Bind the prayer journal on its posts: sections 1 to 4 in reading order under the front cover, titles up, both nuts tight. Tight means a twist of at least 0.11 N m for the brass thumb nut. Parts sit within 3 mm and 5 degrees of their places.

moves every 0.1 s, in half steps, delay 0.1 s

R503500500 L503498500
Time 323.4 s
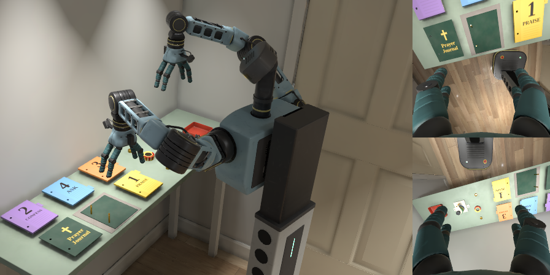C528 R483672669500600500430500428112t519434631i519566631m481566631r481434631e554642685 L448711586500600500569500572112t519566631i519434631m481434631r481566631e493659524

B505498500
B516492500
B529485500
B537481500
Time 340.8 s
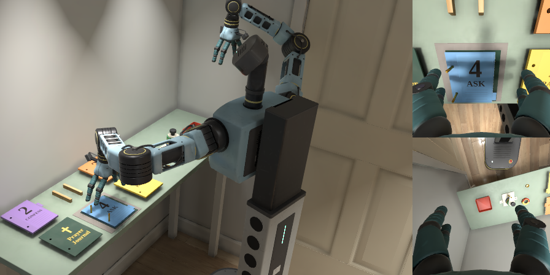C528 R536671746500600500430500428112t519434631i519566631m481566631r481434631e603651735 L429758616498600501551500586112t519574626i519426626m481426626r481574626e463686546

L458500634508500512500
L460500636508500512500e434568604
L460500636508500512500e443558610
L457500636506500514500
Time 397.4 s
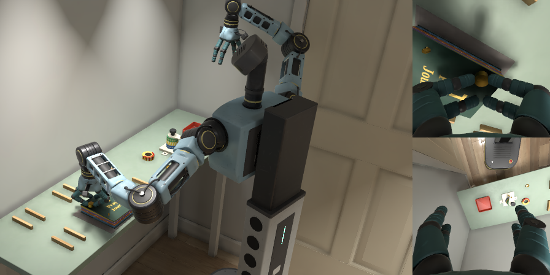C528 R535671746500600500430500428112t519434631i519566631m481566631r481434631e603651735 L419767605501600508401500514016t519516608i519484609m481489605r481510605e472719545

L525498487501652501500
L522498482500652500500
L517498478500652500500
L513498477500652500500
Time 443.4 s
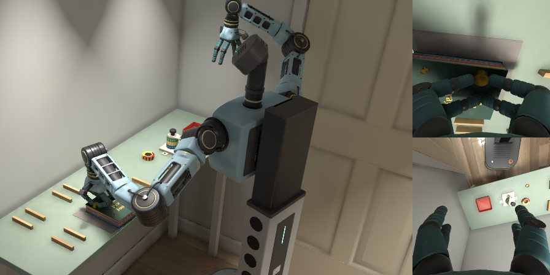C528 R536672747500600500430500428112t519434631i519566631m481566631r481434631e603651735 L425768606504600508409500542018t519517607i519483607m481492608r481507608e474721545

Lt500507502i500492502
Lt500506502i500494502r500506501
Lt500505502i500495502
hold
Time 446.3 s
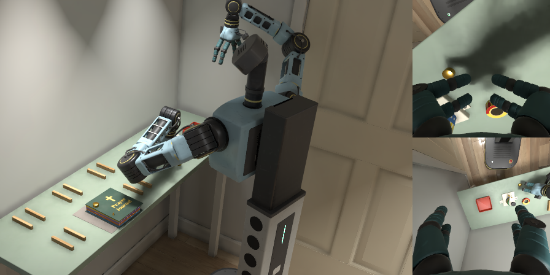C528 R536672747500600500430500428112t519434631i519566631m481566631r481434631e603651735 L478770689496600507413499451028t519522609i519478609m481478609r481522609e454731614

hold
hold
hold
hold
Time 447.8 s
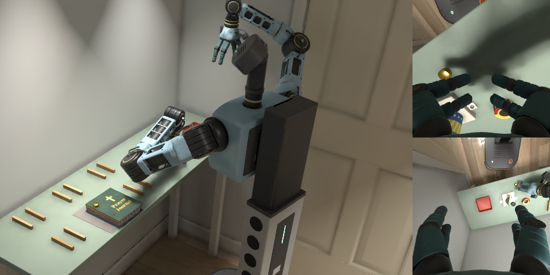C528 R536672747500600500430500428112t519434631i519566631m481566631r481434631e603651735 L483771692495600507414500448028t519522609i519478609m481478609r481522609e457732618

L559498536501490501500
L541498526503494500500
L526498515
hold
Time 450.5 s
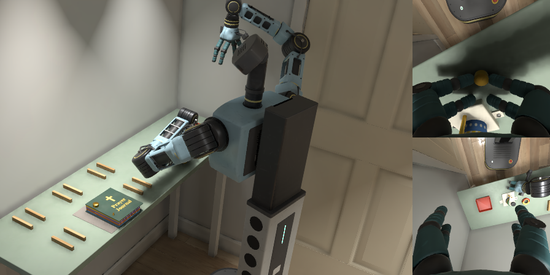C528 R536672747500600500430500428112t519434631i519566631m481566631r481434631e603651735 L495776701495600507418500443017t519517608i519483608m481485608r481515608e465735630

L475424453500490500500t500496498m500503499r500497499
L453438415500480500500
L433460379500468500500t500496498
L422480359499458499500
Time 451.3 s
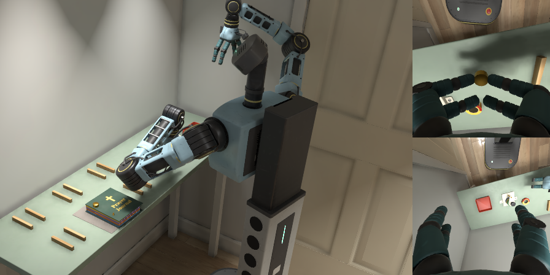C528 R536672747500600500430500428112t519434631i519566631m481566631r481434631e603651735 L479762673494600507438501421016t519516608i519484609m481490606r481511606e454734604

L416504342497436500500t500498499i500504498m500498501r500502501e560526331
L416504339497434500500e574514338
L418502339496434502500i500503498e580500347
L420500340495434503500m500499501e587486358
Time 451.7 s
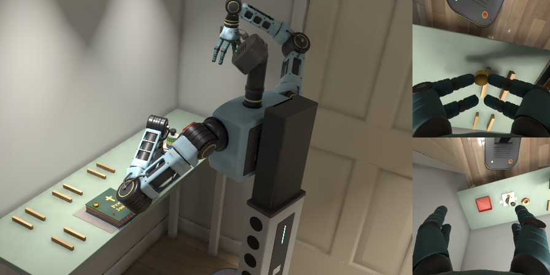C528 R536671747500600500430500428112t519434631i519566631m481566631r481434631e603651736 L465762648493600505470502405016t519516609i519484609m481488606r481512607e461737576

L421500342495436503500i500504498e595480375
L423500343495440503500e600480394
L424500341496444502500e598474408
L424500341496452502500e589462418
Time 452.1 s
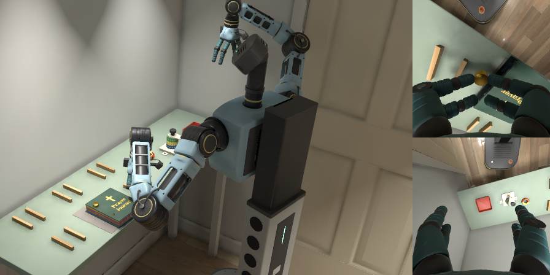C528 R536671747500600500430500428112t519434631i519566631m481566631r481434631e603651736 L452762623493600501505502400016t519516609i519483609m481487607r481513607e476735554

L426498348496462504500e577464437
L432500362496474504500e563476460
L447506391
L460514422
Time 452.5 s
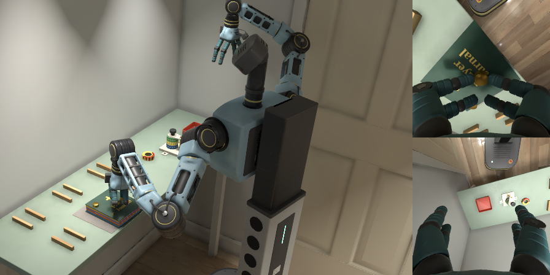C528 R536671746500600500430500428112t519434631i519566631m481566631r481434631e603651736 L440762599492600499528501404016t519516609i519483609m481487607r481513607e490731543

L477518453
L489518477
hold
Li500503498m500499500
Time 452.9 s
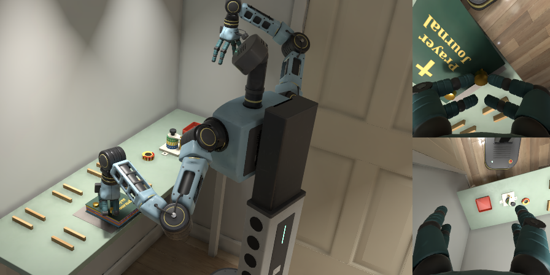C528 R536672747500600500430500428112t519434631i519566631m481566631r481434631e603651736 L435764589492600498530501405016t519516609i519483609m481487607r481513607e495730542

Lt500499500r500501501
Li500503499
hold
hold
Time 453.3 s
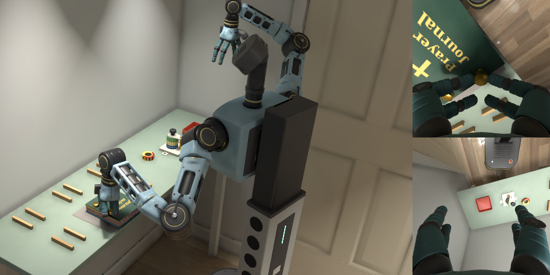C528 R536671746500600500430500428112t519434631i519566631m481566631r481434631e603651736 L434765589491600497530500405017t519517609i519483609m481487607r481513607e495730542

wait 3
L503498500
hold
hold
L504500501
L504502504
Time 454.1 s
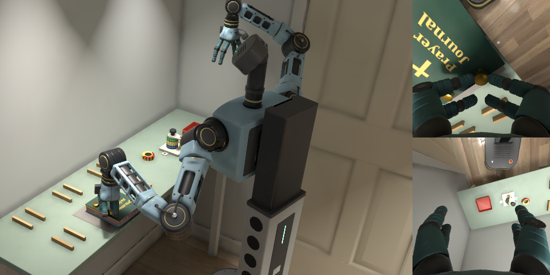C528 R536671747500600500430500428112t519434631i519566631m481566631r481434631e603651736 L435765589491600497530500405017t519517609i519483609m481486607r481513608e495730542

L504504504
L503506503500502500500
L501506501500510500500
L500506503500528500500
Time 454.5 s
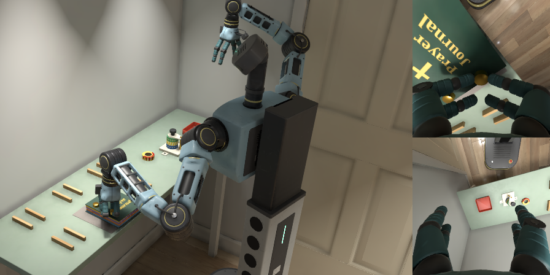C528 R536672747500600500430500428112t519434631i519566631m481566631r481434631e603651736 L435766589491600497530500405017t519517609i519483609m481486607r481513608e495730542

L500504508500566500500
L502502515500604500500t500498498i500504497
L504500520500632500500t500498499i500503498
L508500524500644500500t500498499i500504497m500501500r500500499
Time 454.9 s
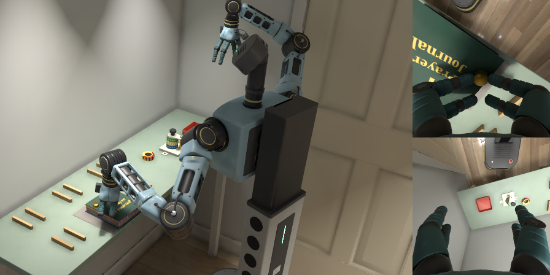C528 R536672747500600500430500428112t519434631i519566631m481566631r481434631e603651736 L435767591491600501492500400017t519516609i519483609m481486607r481513608e495728540

L513500522500648500500t500497499i500505497m500502499r500499499e492462479
L518500519500650500500t500497498r500498499e495480490
L522500514500650500500t500496498i500506497m500502499r500498499e498486493
L525500511501650501500m500502499r500497499
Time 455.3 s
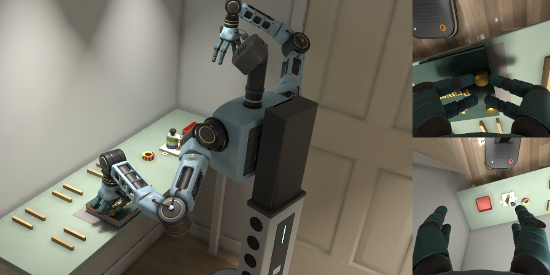C528 R536671746500600500430500428112t519434631i519566631m481566631r481434631e603651736 L437767595495600507420500439016t519516609i519484609m481488607r481512607e493723537

L527500505501650501500i500506496m500502499r500498499e501496499
L528498501500650500500e500496497
L528498496500650500500i500505497e498490496
L526498491500648500500m500499500r500501500e500496497
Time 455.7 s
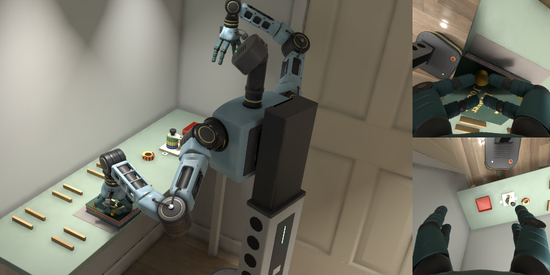C528 R536672746500600500430500428112t519434631i519566631m481566631r481434631e603651736 L441767596502600508402500520016t519516609i519484608m481490606r481510606e493722537

L523500486500648500500e497492497
L520500480500648500500i500504498m500499501e500488494
L516500476500650500500t500497498e500494497
L511498475500650500500e500494497
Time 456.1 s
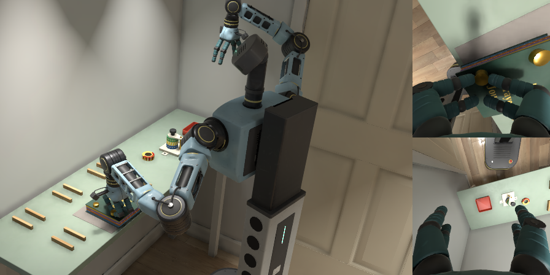C528 R536671746500600500430500428112t519434631i519566631m481566631r481434631e603651736 L444767593508600504449500586016t519516609i519484609m481489606r481511606e493720536

L507500474500650500500i500505497
L500498473500650500500t500496498m500501499e500494497
L496500475500650500500e498492496
L490500478501650501500e501504501
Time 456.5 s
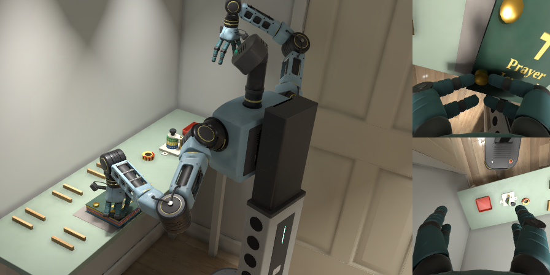C528 R536671746500600500430500428112t519434631i519566631m481566631r481434631e603651736 L445767589509600497531500595016t519516609i519484609m481489606r481511606e493718536

L485500481501648501500e497496500
L482498484501648501500e501504501
L480498490499648501500e499496499
L478498494499650501500e500506503
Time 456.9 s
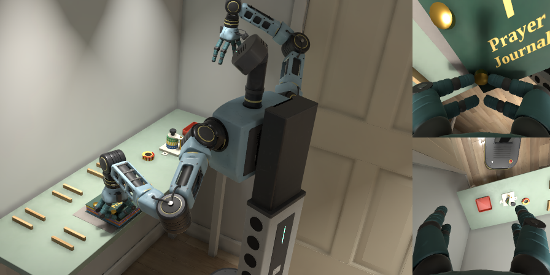C528 R536671746500600500430500428112t519434631i519566631m481566631r481434631e603651735 L442767586504600492592499540016t519516608i519484609m481489606r481511606e493718536

L477500498499650501500e499494499
L479500503501642501500
L486500504501604501500
hold
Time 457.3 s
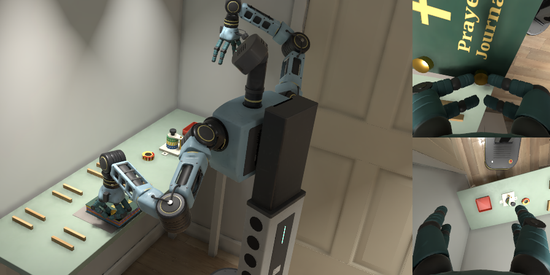C528 R536672747500600500430500428112t519434631i519566631m481566631r481434631e603651736 L438767586497600492592500460016t519516608i519483609m481489606r481511606e493718535

Lt500498499m500499501
hold
hold
L501498499500500500500
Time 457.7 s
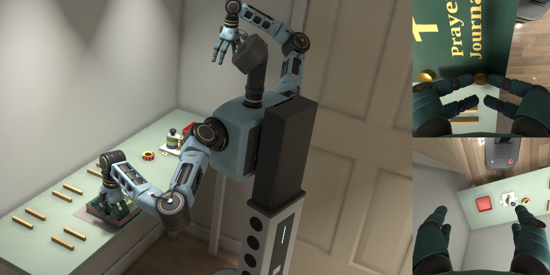C528 R536672747500600500430500428112t519434631i519566631m481566631r481434631e603651736 L437767586495600493584500445016t519516608i519483609m481489607r481511606e492716535

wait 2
L503500500500496500500t500499499i500503498
L504500498500488500500t500499500i500499500
L508498497500464500500t500502500i500498500m500498500r500502500
L512498495500434500500t500504500i500496500m500495500r500505500
L518498495500400500500t500504500
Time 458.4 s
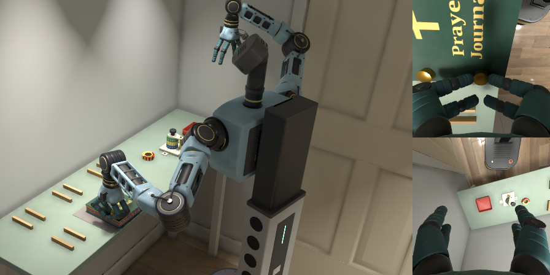C528 R536671746500600500430500428112t519434631i519566631m481566631r481434631e603651736 L437767586496600492587500451018t519516609i519482609m481488607r481512606e492717535

L522500496500376500500t500502500
L524500500500360500500i500499500m500496501r500504501
L524500506500354500500i500501500m500496502r500504502
L523498510500352500500m500496502e506532514
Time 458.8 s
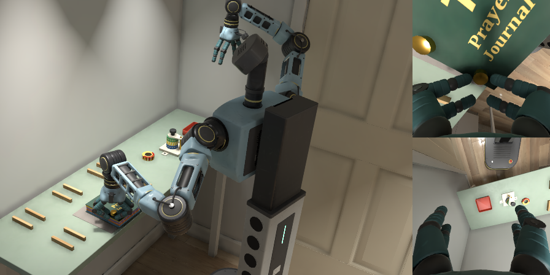C528 R536671746500600500430500428112t519434631i519566631m481566631r481434631e603651736 L441767586501600492599500512025t519520609i519479609m481484607r481517606e494721537

L522498514500352500500t500501500r500502502e505526512
L519498517499352499500i500499500e500508503
L514498520500352500500i500499500r500501501e502512507
L507500522500352500500e499502501
